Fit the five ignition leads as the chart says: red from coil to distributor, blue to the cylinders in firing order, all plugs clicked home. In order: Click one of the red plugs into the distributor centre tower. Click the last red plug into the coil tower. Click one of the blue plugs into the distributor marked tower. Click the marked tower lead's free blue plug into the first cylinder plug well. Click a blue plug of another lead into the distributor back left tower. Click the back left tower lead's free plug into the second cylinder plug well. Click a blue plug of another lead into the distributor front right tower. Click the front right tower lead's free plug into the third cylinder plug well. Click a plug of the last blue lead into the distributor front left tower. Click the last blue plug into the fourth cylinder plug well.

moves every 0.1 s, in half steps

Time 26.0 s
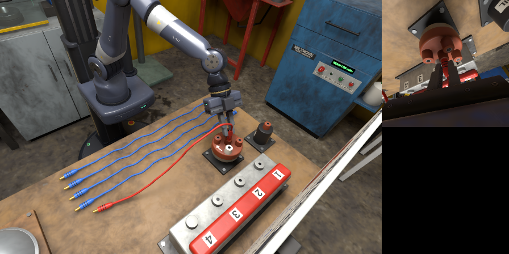C548 R540634363529580447591495542014e457554434

R497532501
R498500499502500501500
R498500499505500503500
hold
hold
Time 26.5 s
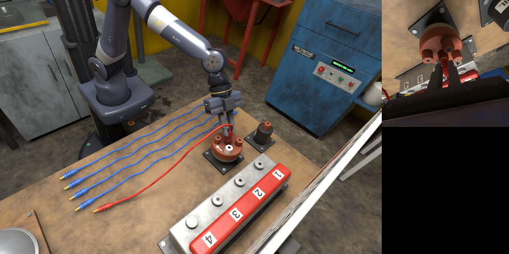C548 R540634363528581448591495542014e457554434

hold
hold
hold
R497502501502500501514
hold
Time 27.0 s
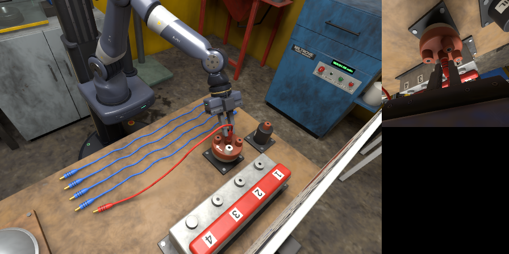C548 R540634363528581448591495542020e457554433

hold
hold
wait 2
R490490512
R481484526
R475482529
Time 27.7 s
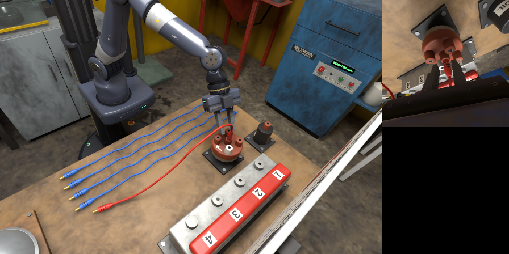C548 R538633366528581448591495542028e455553435

R472484525499498502500
R467482522493496507500
R464484515487492513500
R460486508484490521500
R457488501481488526500
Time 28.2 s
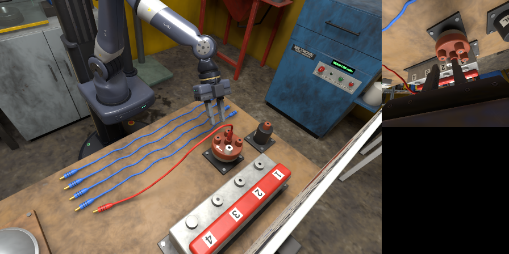C548 R529629371523579443588508546028e448549441

R457490497481488530500
R456492491483488532500
R453494485484488533500
R451494481486488534500
R453496477489490536500
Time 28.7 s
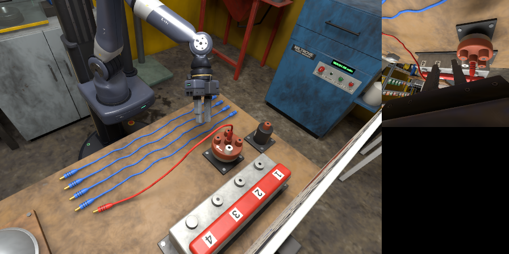C548 R517627368507573433575541552028e445548443

R452496475492492535500
R453498470492492535500
R451498469494492536500
R452500467498492537500
R451500465500492538500
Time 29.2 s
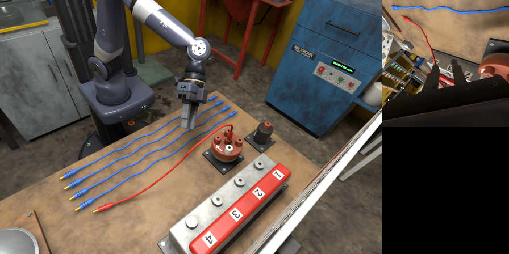C548 R504626360488569428552566555028e446549440

R452502463503494537500
R452504463504494535500
R453504461505494536500
R452506460508494536500
R453508459511494535500
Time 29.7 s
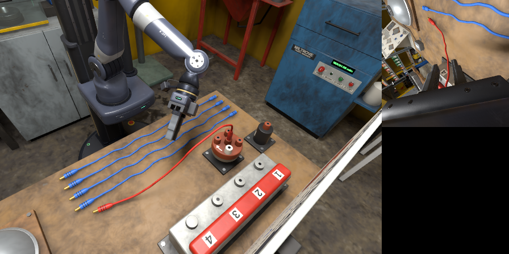C548 R491628349469564430522576561028e449551434

R454508460513494536500
R456508461514496535500
R458510462516496534500
R459512460518496532500
R461514461520496529500
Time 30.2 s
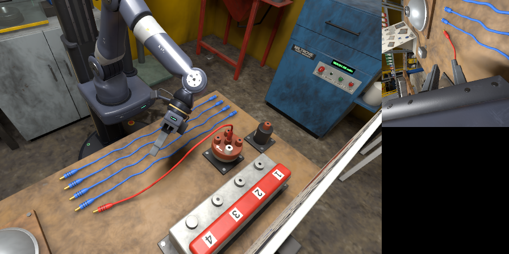C548 R480631338451561438495569572028e454556425

R462516462522496528500
R466518464524496529500
R466520467525498528500
R468522468526498526500
R471524470527496524500
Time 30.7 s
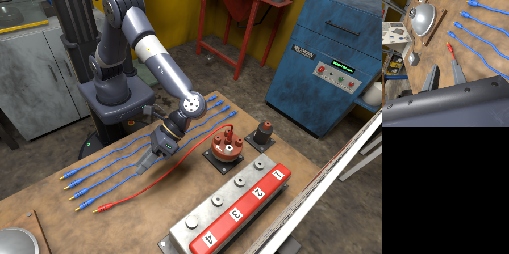C548 R470636328436559451477546586028e458563413

R475528472530496524500
R478530475531498522500
R482530479530498519500
R485530483530496516500
R484532488528496515500
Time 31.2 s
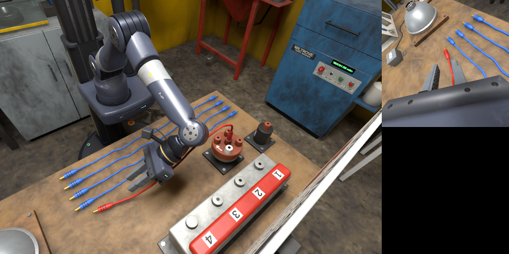C548 R465645321425558467468514594028e462575401

R485532490521498511500
R487528494515500507500
R492516497
hold
R499498502500500500500
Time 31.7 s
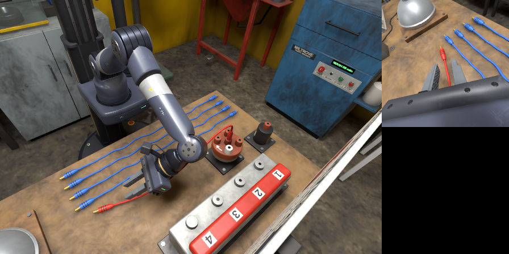C548 R463651320422557473467500595028e464580397

hold
R497500501
R488504497500498500500
R479510492500496500500
R466516486500496500500
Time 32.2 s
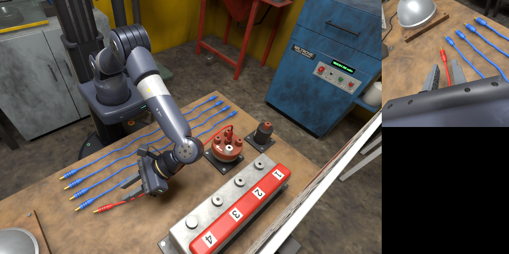C548 R460652318422556472466500594028e463580396

R457522482499494497500
R453526480499492497500
R455524481500494500500
R461524483500496500500
R470522488501496498500
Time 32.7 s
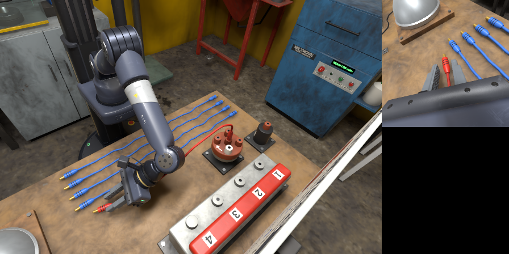C548 R448660313424557468461500592028e458580393

R481516493
R488510497
R493504500
hold
hold
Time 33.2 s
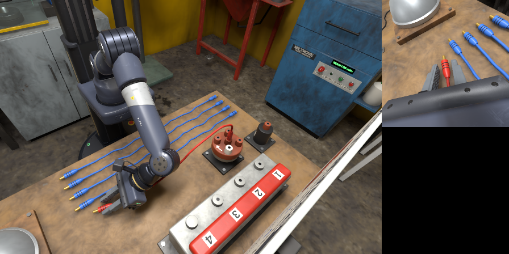C548 R446662312425558468460500592028e456580392

hold
hold
hold
R501498503
hold
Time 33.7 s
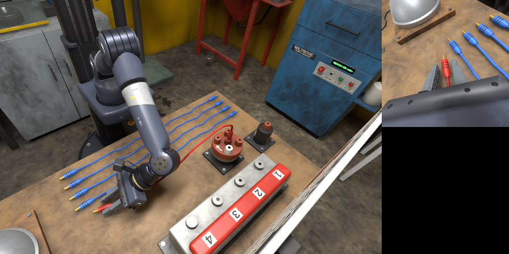C548 R446662312425558468460500592028e456580392

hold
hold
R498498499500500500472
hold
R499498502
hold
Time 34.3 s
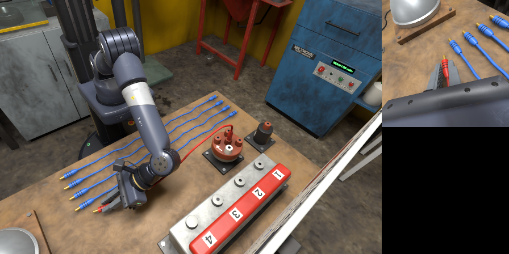C548 R446662312425558468460499592015e456580392

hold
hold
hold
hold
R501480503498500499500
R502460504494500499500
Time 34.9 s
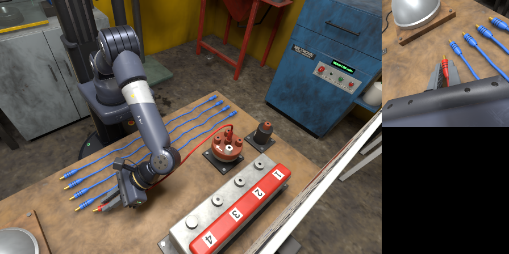C548 R447659313425558467460501592014e456579393

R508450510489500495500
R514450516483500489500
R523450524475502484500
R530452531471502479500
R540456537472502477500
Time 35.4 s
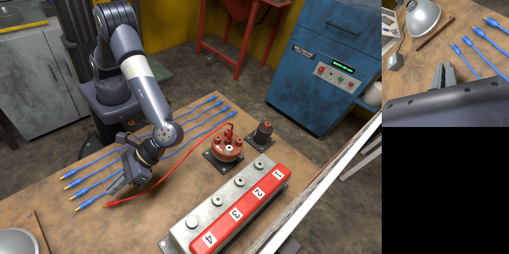C548 R453646318433559455463526589000e454568403

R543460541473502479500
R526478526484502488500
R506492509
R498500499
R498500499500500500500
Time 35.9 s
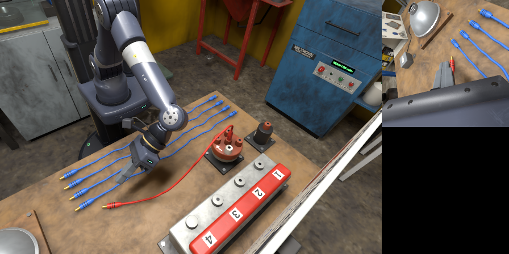C548 R458642323437559450466537586000e453563411

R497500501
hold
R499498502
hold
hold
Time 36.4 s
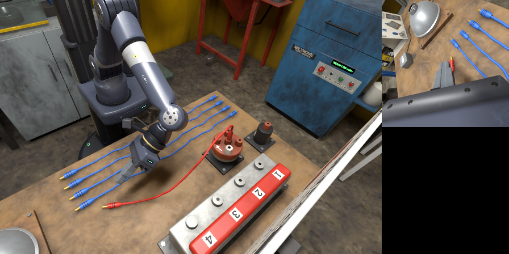C548 R458642323437559450466537586000e453563411

R498504499503502502528
R498510496507504504500
R496514491515508507500
R496514488521512511500
R495518482525514513500
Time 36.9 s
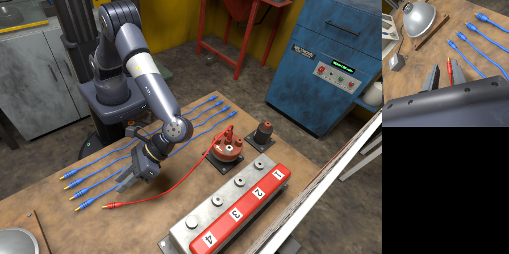C548 R458645320430560463470523593028e456568405

R494522480525514513500
R495526482525514513500
R496526488522514514500
R496528491515510510500
R497528493510506506500
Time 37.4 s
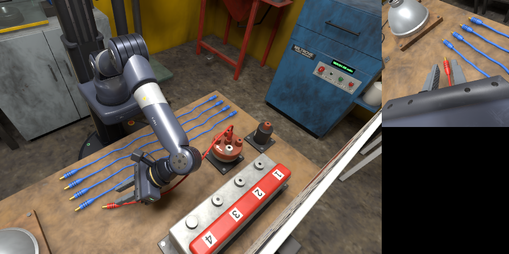C548 R457653316420558483481501598028e462584392

R497518498
hold
hold
hold
R492508497
R484520495501498498500
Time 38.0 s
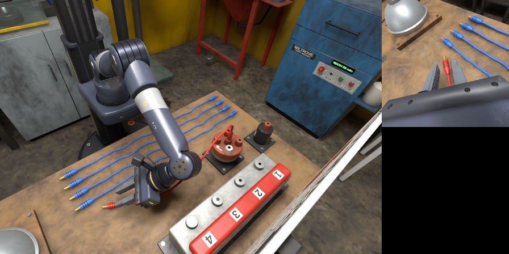C548 R456655316419557484481500598028e462587390

R477528495
R474530496
R480526494498500499500
R488516497
hold
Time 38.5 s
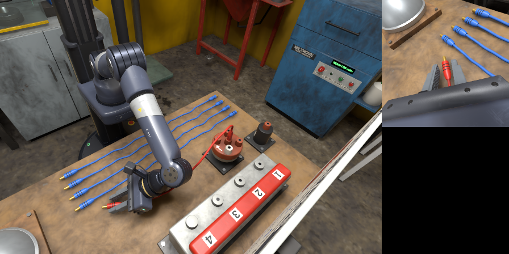C548 R451662314420558484480500598028e460589388

hold
hold
R499498502500498500472
hold
R499500502500500500500
hold
